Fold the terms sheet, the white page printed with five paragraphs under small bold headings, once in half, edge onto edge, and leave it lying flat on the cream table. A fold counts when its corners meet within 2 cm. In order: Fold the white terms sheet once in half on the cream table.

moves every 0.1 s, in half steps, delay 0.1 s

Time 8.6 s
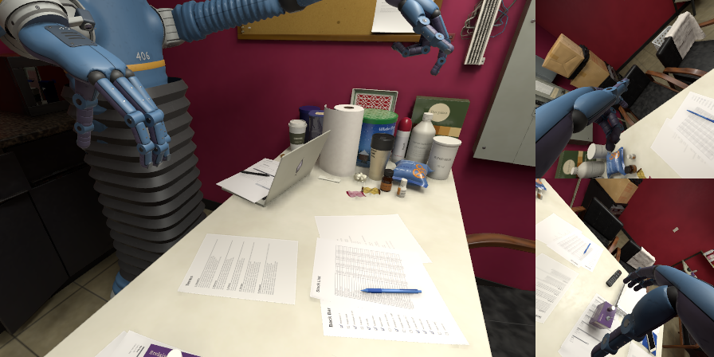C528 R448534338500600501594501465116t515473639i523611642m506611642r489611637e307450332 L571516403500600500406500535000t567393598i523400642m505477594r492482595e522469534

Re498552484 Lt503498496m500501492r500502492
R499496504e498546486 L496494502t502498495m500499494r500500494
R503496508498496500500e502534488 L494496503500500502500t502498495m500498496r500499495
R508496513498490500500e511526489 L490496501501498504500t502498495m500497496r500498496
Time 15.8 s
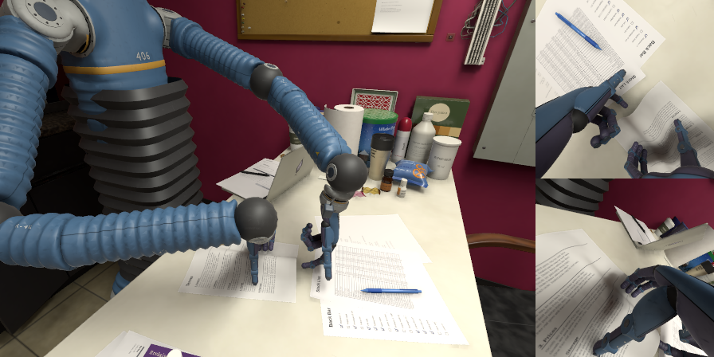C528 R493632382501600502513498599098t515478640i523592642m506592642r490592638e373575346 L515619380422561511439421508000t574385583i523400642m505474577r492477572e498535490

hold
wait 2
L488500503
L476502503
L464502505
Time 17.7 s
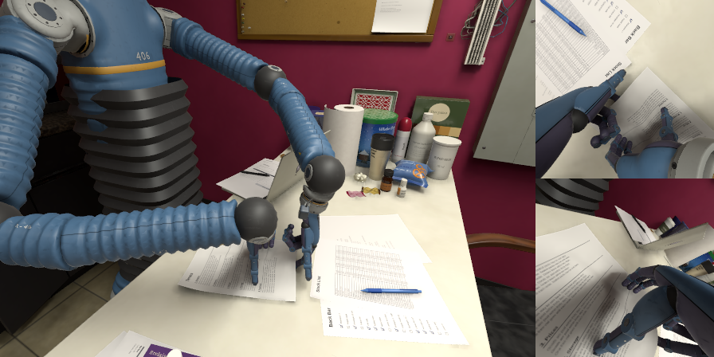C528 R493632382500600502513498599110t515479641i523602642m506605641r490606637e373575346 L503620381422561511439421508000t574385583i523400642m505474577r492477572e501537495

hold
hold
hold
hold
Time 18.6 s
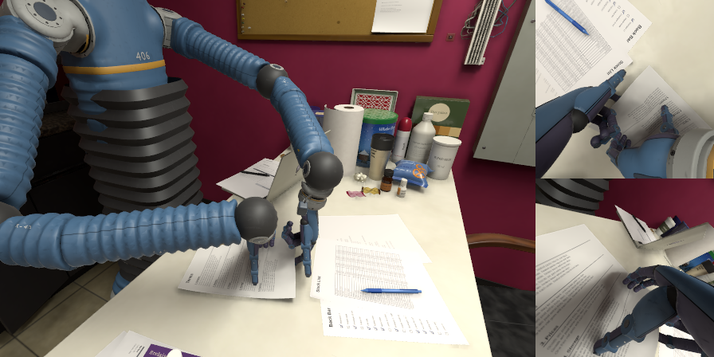C528 R493632382500600501513499599112t515479641i523607642m506607641r489608637e373575346 L503618383423563510438422508000t574385583i523400642m505474577r492477572e504535499

L483480508499500496500
R496498502 L483486506
R497474504 L486490504
R495450505
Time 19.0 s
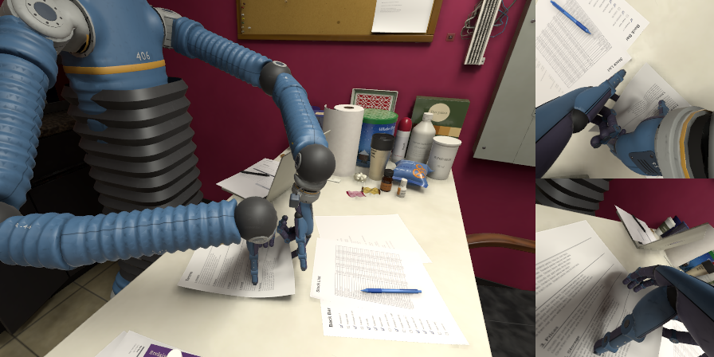C528 R493631382500600501513499599112t515480641i523607642m506607642r489608637e373575345 L500616384424564510436423508000t574385583i523400642m505474577r492477572e506534501

R490446501
R479460497500502500500
R453480476498506500500
R428492453496510501500
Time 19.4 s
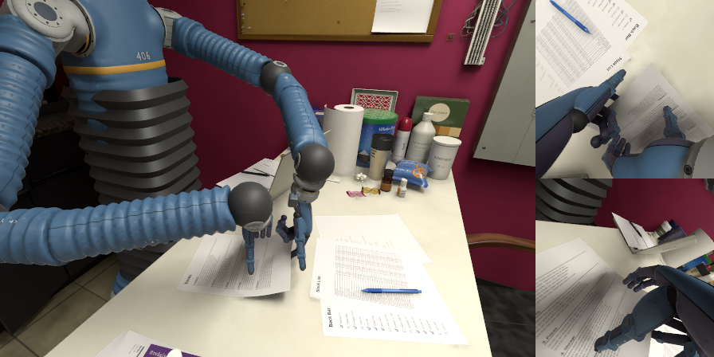C528 R488622380500600501515499599110t515482642i523607642m506608642r489609637e367571341 L499616384424564510437423508000t574385583i523400642m505474577r492477572e506534501

R414498440496514502500
R409500437496516502500
R409500435496514501500
R409500435494514501500
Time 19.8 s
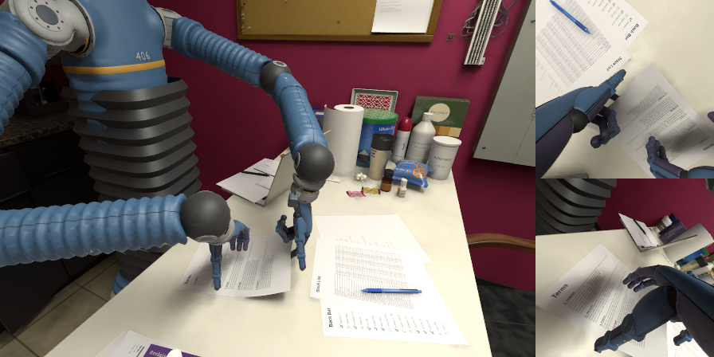C528 R469623366500600498525502597110t515482642i523607642m506608642r489609637e346562334 L499616384424564510437423508000t574385583i523400642m505474577r492477572e506534501

R409500437494514503500
R409500437494514503500
R416502442496514502500 L500494502
R426504453496512501500
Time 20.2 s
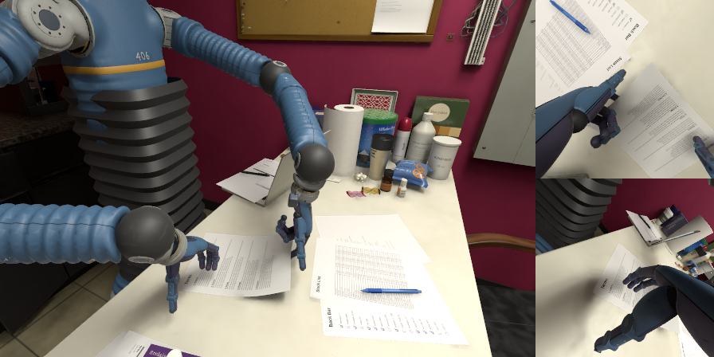C528 R451624353498600495535506593110t515482642i523607642m506608642r489609637e328546329 L499615384424564510437423508000t574385583i523400642m505474577r492477572e506534501

R448514472 L498494502
R472522489 L497492504
R488528502500500502500 L495486505498500498500
R495526505 L490480503498500496500
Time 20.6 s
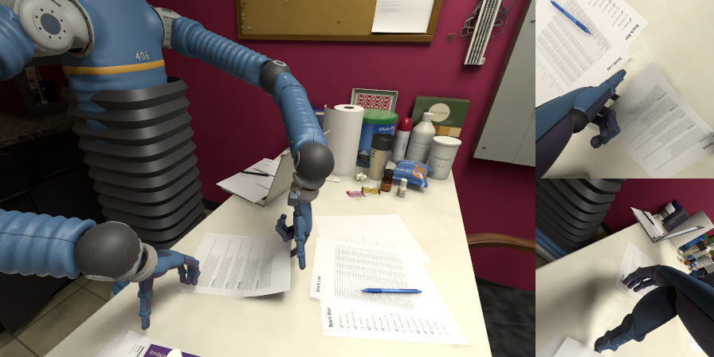C528 R443629349498600494538507592110t515482642i523607642m506608642r489609637e322541328 L499614384424564510436423508000t574385583i523400642m505474577r492477572e506533502

R497516504 L484474504499500494500
L478470505499500492500
L472466505498500486500e505496505
L465464506498500482500e503506510
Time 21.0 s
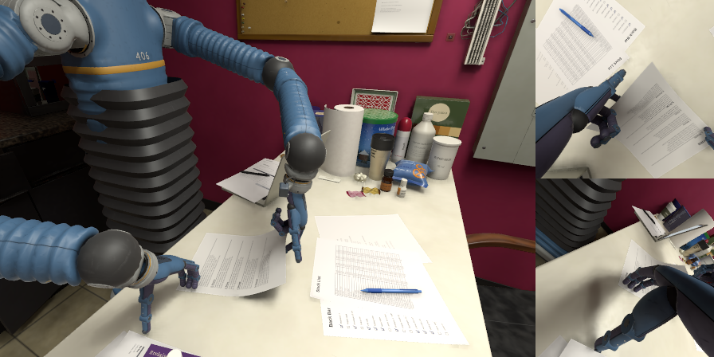C528 R443631349498600495538506592110t515482642i523607642m506607641r489609637e322543329 L495609384428569509431428509000t574385583i523400642m505474577r492477572e509531505

L457464507497502480500e505496505
L453464508497502480500e506482501
L447470509497500478500
L439476510497500476500
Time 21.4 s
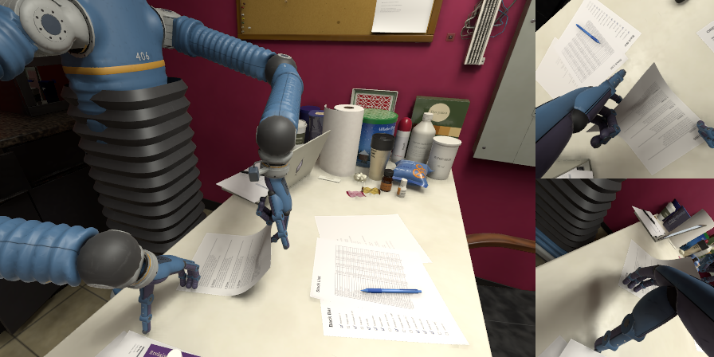C528 R443631349498600495538506592110t515482642i523607642m506607641r489609637e322543329 L486603385440580508421439510000t574385583i523400642m505474577r492477572e511527508

L433480510496500472500
L429488511496500470500e492498481
L429496511496500470500e479538478
L429506511498500472500e471562481
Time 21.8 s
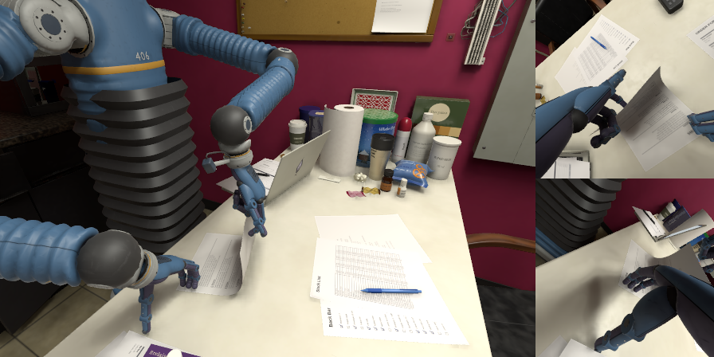C528 R443631349498600495538506592110t515482642i523607642m506607641r489609637e322543329 L473602387458591505410458512000t574385583i523400642m505474577r492477572e511527506

L431510511498500472500e463574476
L433516510496502470500e462562471
L437522510496500472500e464552470
L445524509497500476500e464548472
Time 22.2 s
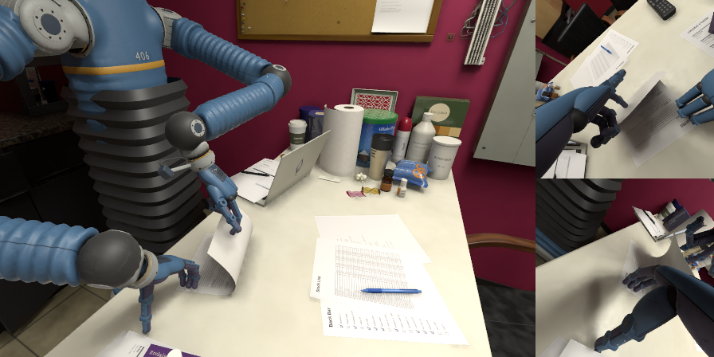C528 R443631349498600495538506592110t515482642i523607642m506607641r489609637e322543329 L460606389478597503403478513000t574385583i523400642m505474577r492477572e504539502

L453526508497500480500e466538472
L463524507498500482500e472522473
L470522506498500484500e475520477
R498498500 L476520505498500486500e476528483
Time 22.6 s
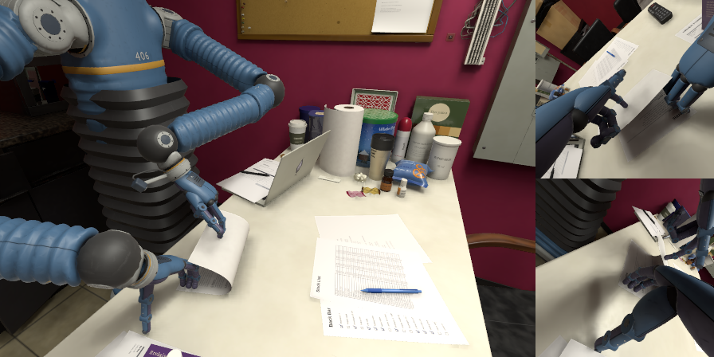C528 R443631349498600495538506592110t515482642i523607642m506607641r489609637e322543329 L453612390491600501401491513000t574385583i523400642m505474577r492477572e499546498

R497490492 L481520506498500488500e474534487
R498480482m500500501 L480520504499500490500e472536489
R498468466 L478522505499500490500e466544490
R498466454 L476528505498500488500e463552493
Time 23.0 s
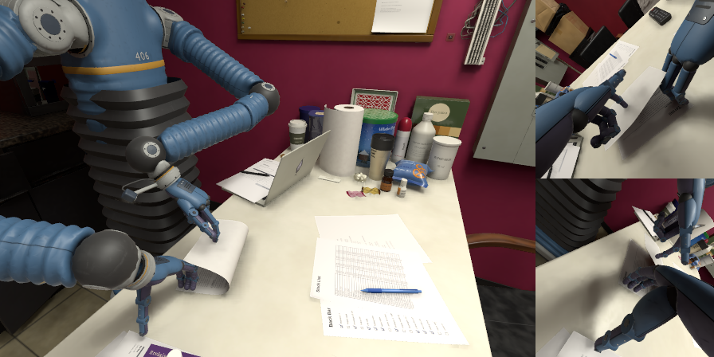C528 R443627345497600494538506592110t515483642i523607642m506608642r489609637e322540328 L449617390499600500401499513000t574385583i523400642m505474577r492477572e494553497

R501468462 L476528505499500490500e466542490
R506470481 L482520504499500492500e478522489
R505480493 L490508503
hold
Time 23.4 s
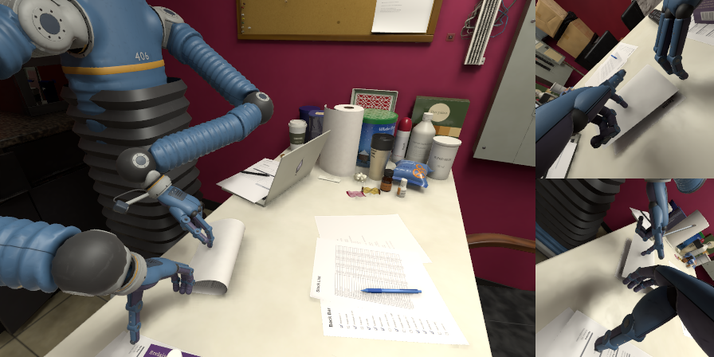C528 R443623339497600494538507592110t515483642i523607642m506608642r489609637e322538327 L446622391505600499401505513000t574385583i523400642m505474577r492477572e490559497

R498496502
hold
hold
hold
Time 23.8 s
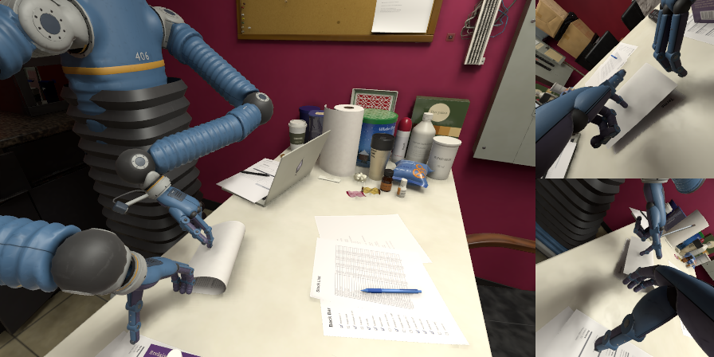C528 R443622339497600494538507592110t515483642i523607642m506608642r489609637e322537327 L446622391505600499401505513000t574385583i523400642m505474577r492477572e490559496

hold
L500498502
hold
L500498502
hold
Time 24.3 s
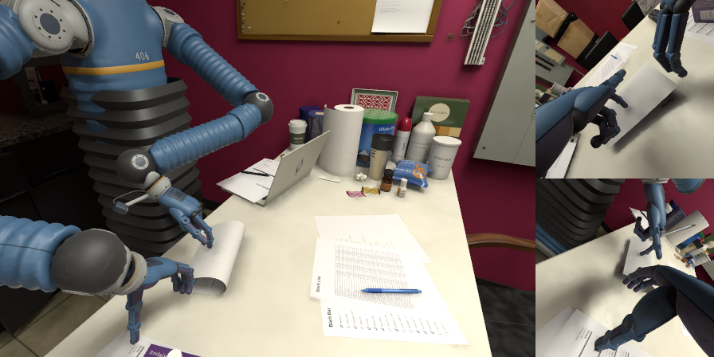C528 R443623339497600494538507592110t515483642i523607642m506608642r489609637e322538327 L446622390505600499401505513000t574385583i523400642m505474577r492477572e490559496

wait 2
R509480505 L497502504500500498500
R519464510 L493508505499500496500
R532460514 L491516505499500496500e483518496
R539466521500498500500 L489520507499500496500e478530501
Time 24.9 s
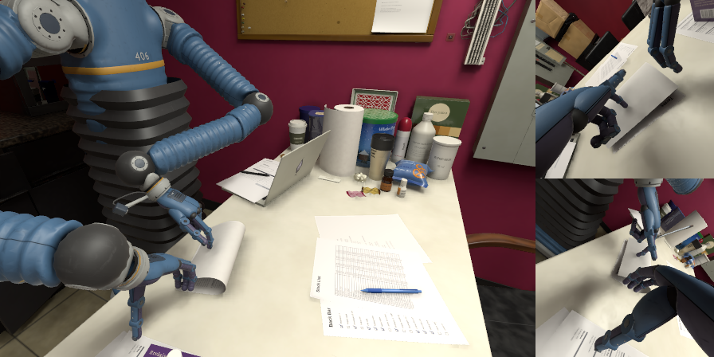C528 R445619340497600494538507592110t515483642i523607642m506608642r489609637e323538327 L446623391506600499401506513000t574385583i523400642m505474577r492477572e489559496

R549478534504490499500 L491522507499500494500e476534503
R556488547506482497500 L493522505e476532501
R562494557508476497500 L494524503499500496500e480524499
R560494557510472497500 L496524502e484516498
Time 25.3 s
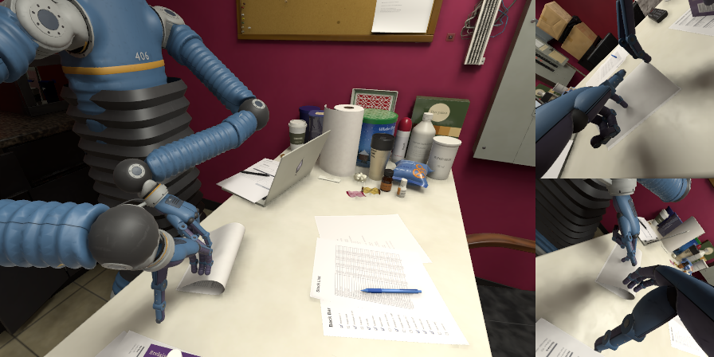C528 R457615347499600497529504596110t515483642i523607642m506608642r489609637e336550329 L444629392509600499401509513000t574385583i523400642m505474577r492477572e485566497

R549494550508474497500 L498520502e484518500
R533494536506482497500 L498516502e484522504
R515496520502490500500 Le488518502
hold
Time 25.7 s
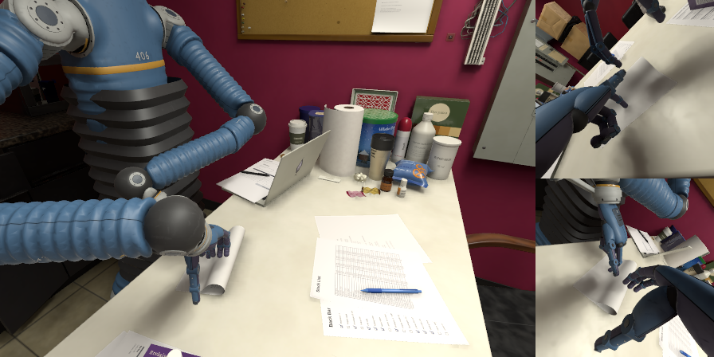C528 R466615356500600502514498599110t515483642i523607642m506608642r489609637e345557332 L444633391510599499401510513000t574385583i523399642m505474577r492477572e483569498

R500496502500500500500
hold
hold
R503498524
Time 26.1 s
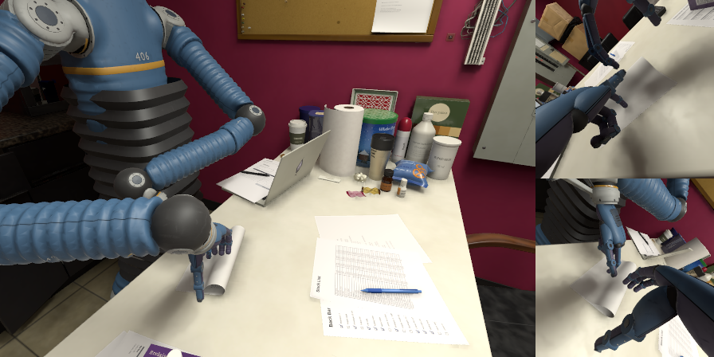C528 R467615357500600502513498599110t515483642i523607642m506608642r489609637e347558332 L444633391511599499401511512000t574385583i523399642m505474577r492477572e483570498

R508498551
R514500581e518520512
R518502596500502500500
R520502598
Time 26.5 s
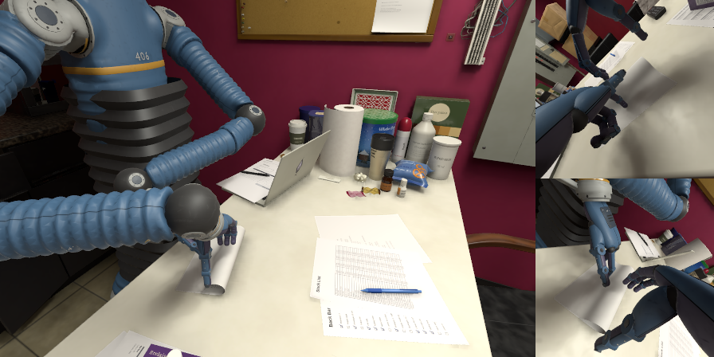C528 R470616371500600502513498599110t515483642i523607642m506608642r489609637e350562334 L444633391511599499401511513000t574385583i523399642m505474577r492477572e482570498

R519506586
R516516561
R512528533
R510538515
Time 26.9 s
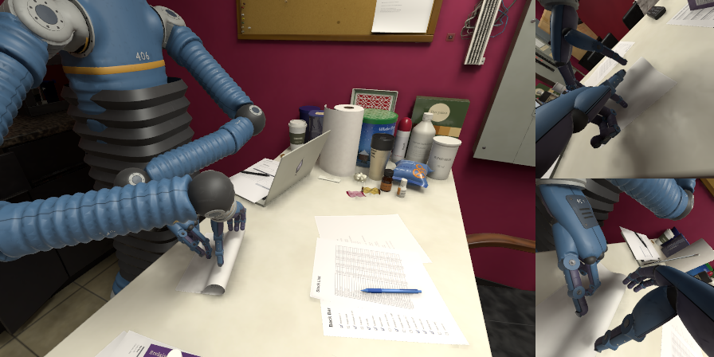C528 R473620384500600502514498599110t515483642i523607642m506608642r489609637e355568338 L444633391511599499401511513000t574385583i523399642m505474577r492477572e482570498

R509544507
R511546505
R510540503
R508530501
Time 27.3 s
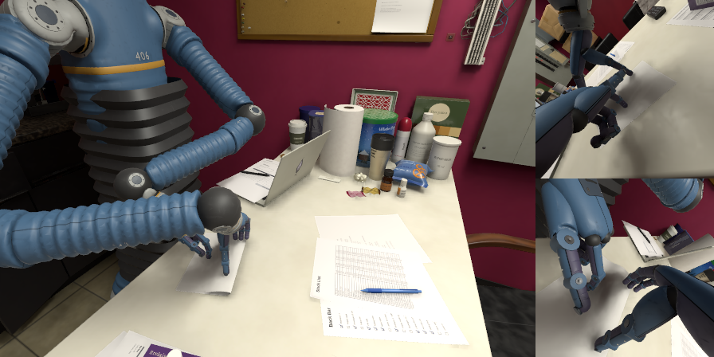C528 R476630385500600502514498599110t515483642i523607642m506608642r489609637e357572341 L444633391511599499401511512000t574385583i523399642m505474577r492477572e482570498

R504518501
hold
R500500500
R502476498
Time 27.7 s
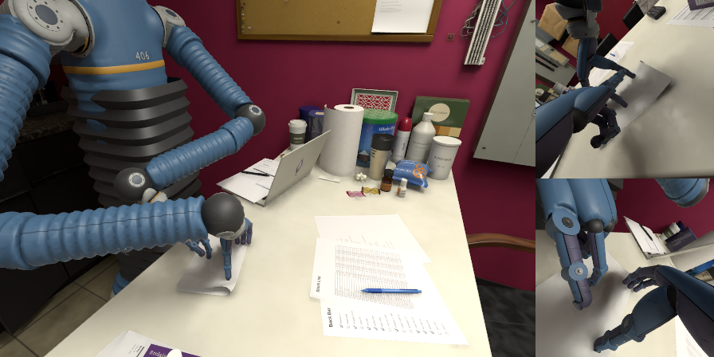C528 R476631385500600501514499599110t516482642i523607642m506608642r489609637e358573342 L444633392511599499401511513000t574385583i523398642m505474577r492477572e482570498

R501452494 L500500502
R500452482
R496472470
R496496468
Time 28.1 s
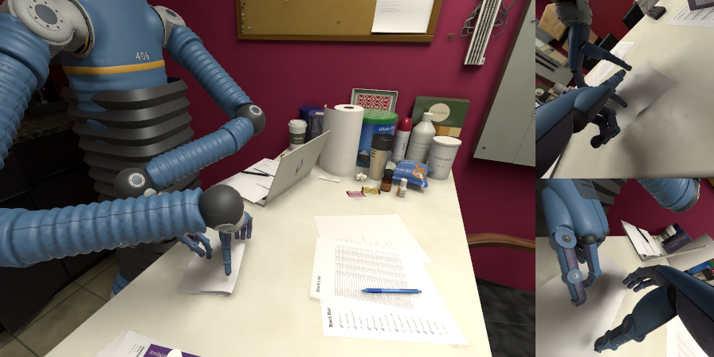C528 R477624381500600502514498599110t515482642i523607642m506608642r489609637e357570339 L444633391511599499401511513000t574385583i523399642m505474577r492477572e482570498

R496510472
R500532482
R501546490
R500534500
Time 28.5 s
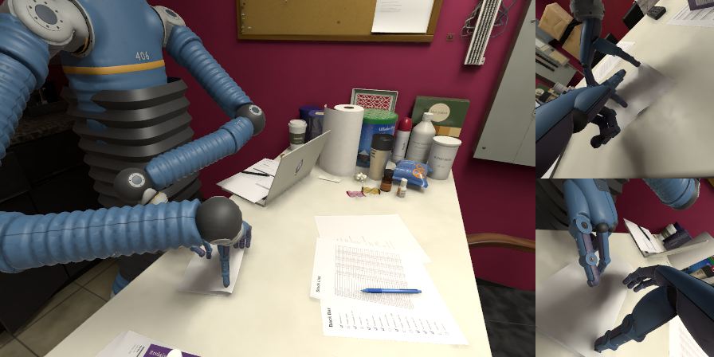C528 R476631376500600502514498599110t515482642i523607642m506608642r489609637e357571340 L444633391511599499401511513000t574385583i523399642m505474577r492477572e482570498

R500506502
R499486504
R497468506
R498460516
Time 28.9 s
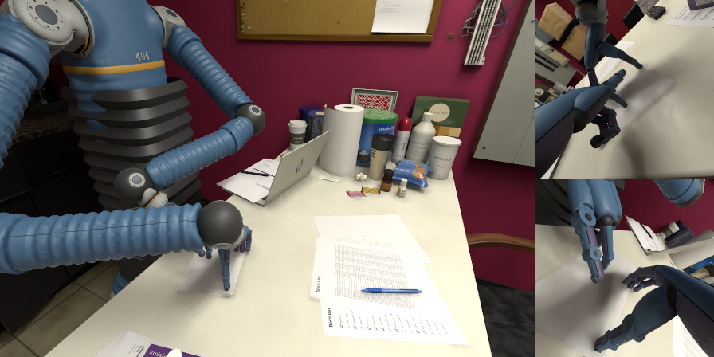C528 R476630377500600501514499599110t515482642i523607642m506608642r489609637e357571340 L444633391511599499401511513000t574385583i523399642m505474577r492477572e482570498

R498464531
R504476560
R510492581
R511510569
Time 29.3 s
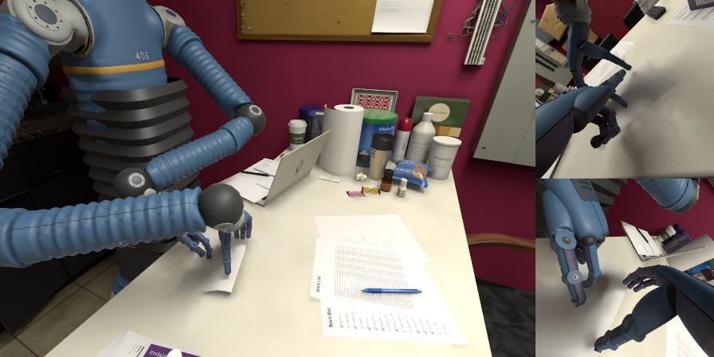C528 R477624388500600502514498599110t515482642i523607642m506608642r489609637e359572341 L444633391511599499401511513000t574385583i523399642m505474577r492477572e482570498

R507524539
R504532516
R503534508
R501522504
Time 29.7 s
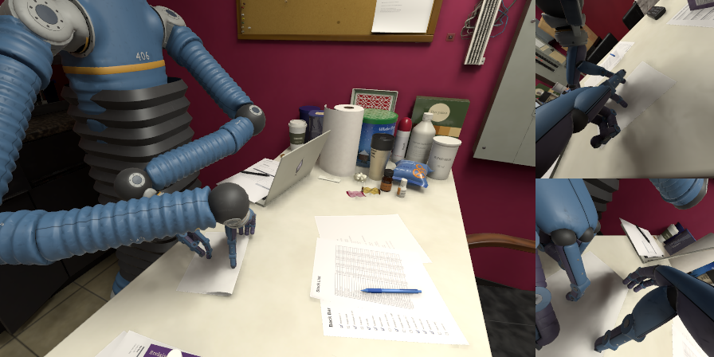C528 R479630393500600502514498599110t515482642i523607642m506608642r489609637e361575344 L444633391511599499401511513000t574385583i523399642m505474577r492477572e482570498

R500502502 L498496502
R498478502 L500474502
R498452500 L500450502
R500436500 L498438502e511482495
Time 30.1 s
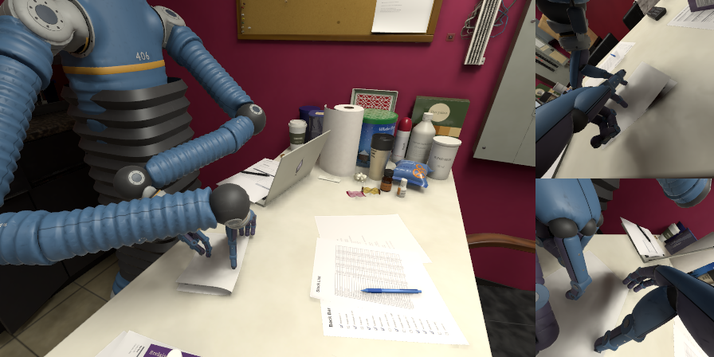C528 R479629393500600501514499599110t515482642i523607642m506608642r489609637e361576344 L444630391510599499401510512000t574385583i523400642m505474577r492477572e483569498

R498440502 L498442502e507486493
R499460504 L499462504
hold
hold
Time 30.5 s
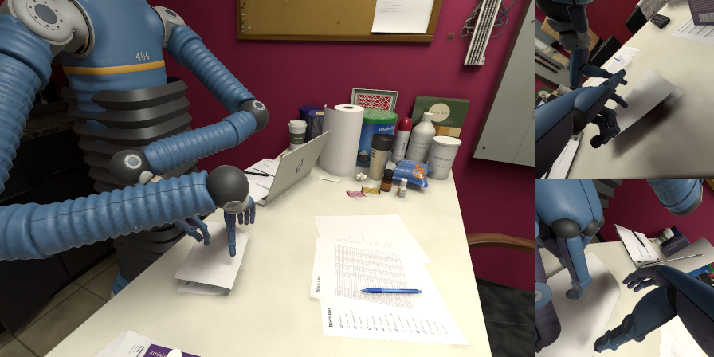C528 R479619393500600502514498599110t515482642i523607642m506608642r489609637e361572342 L444621392510599499401510513000t574385583i523400642m505474577r492477572e485566497

hold
hold
L498496502
hold
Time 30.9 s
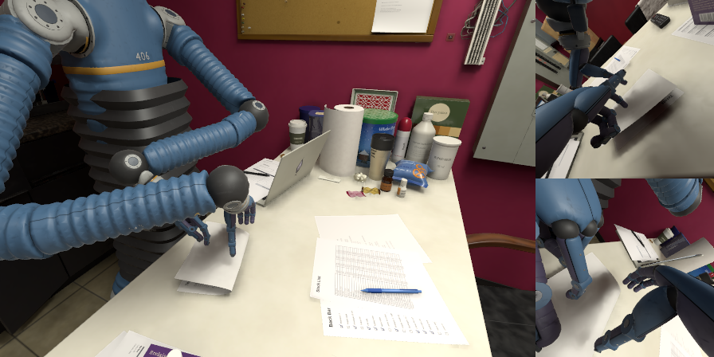C528 R479619393500600502514498599110t515482642i523607642m506608642r489609637e361572342 L444621392510599499401510513000t574385583i523400642m505474577r492477572e485566497

R500494498 L500494502t509513510i500535500m499494534r499494533
R500486488 L503488506500502502500t512536530i500532500m500466561r498456565
R502474471 L505478509501502506500t496561547i500521499m501464552r498450558
R506458451 L508466515499500510500t459577550i500499499m501462527r499462526
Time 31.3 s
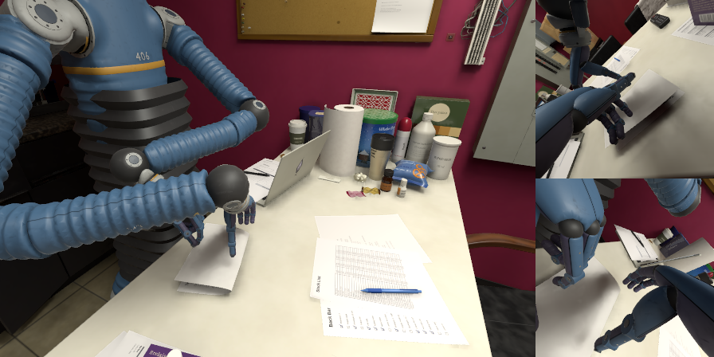C528 R479617390500600502514498599110t515482642i523607642m506608642r489609637e362571341 L444619392508600499401508513000t585420612i523430642m505448634r490443633e487565498

R508446435 L511458521502500512500t434569533i500492500m501474509r500479504
R509438426 L513452525502500514500t446553512i500490500m500480504r500486501
R508438422 L513450525502502514500t471528500i500489500m500485501r500485501e529474519
R507440425 L513452523502502514500t490515496i500489500m500488500r500488500e538456511
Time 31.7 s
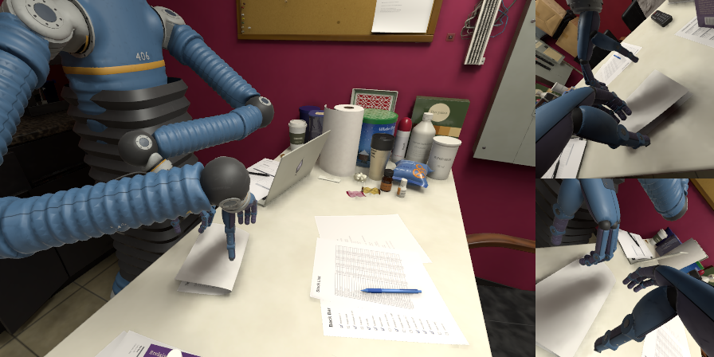C528 R481607376500600502514498599110t515482642i523607642m506608642r489609637e362566337 L446612396500600500401500514057t521494647i523421642m506421642r490420637e490563502

R508444433 L511456521502500512500t496512495i500489500m500489500r500489500e537448505
R506460451 L508468515501500510500t498513500i500489500m500489500r500489500e529458502
R504470469 L505476509t500508500i500489500m500489500r500489500e518470500
R500486488 L503488506501500504500t500511499i500489500m500489500r500489500e508486497
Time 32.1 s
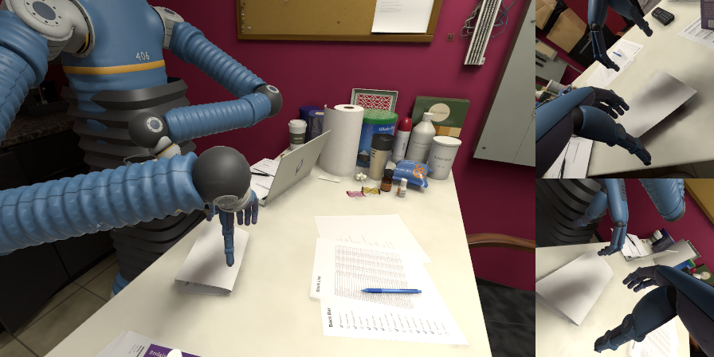C528 R482597363500600502514498599110t515482642i523607642m506608642r489609637e363559333 L448604399492600501401492514090t515510644i523404642m506405642r490404637e499553505

Lt500513496i500490500m500489500r500489500
R498496502 L499496504t500514496i500490500m500489500r500490500
Lt500511496i500492500m500491500r500492500
Lt500506498m500495500
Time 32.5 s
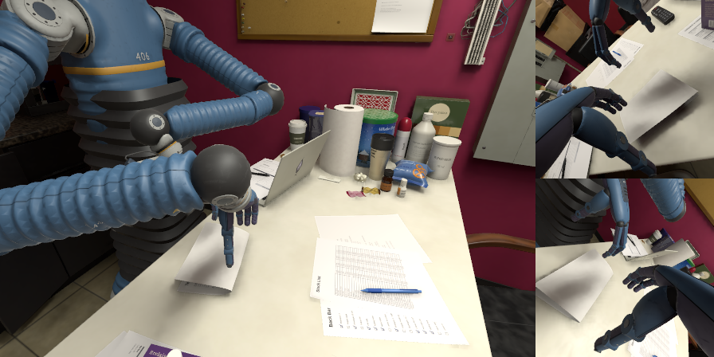C528 R482597362500600502514498599110t515482642i523607642m506608642r489609637e363559333 L448603400491600501401491514116t515524640i523391643m506391642r489391638e500552505

hold
hold
R496508519
R492522535
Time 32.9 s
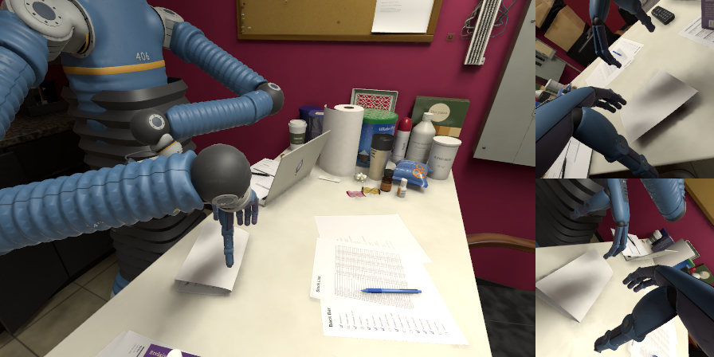C528 R482598363500600502514498599110t515482642i523607642m506608642r489609637e363559333 L448603400491600501401491514116t515527639i523390642m506389642r489389638e499552505

R487540558498496500500
R483554573
R481564577498494500500
R483568573
